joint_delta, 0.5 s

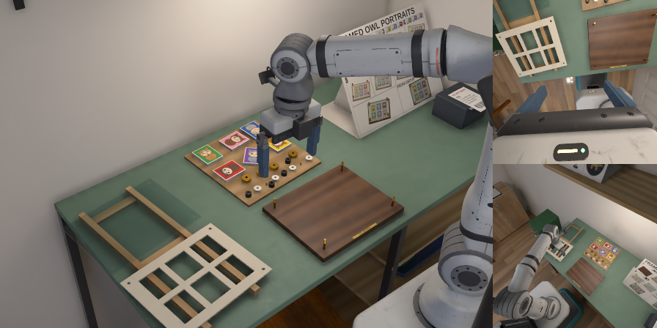R joints -32 -4 108 0 76 32, 379 203 304, 0 0 -100, 0 -100 0, 110. Torso joints 508. Base. Camera -319 810 1032, 63 -46 -63, -58 -81 0

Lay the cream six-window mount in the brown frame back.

R425609515498378541485 B500500500
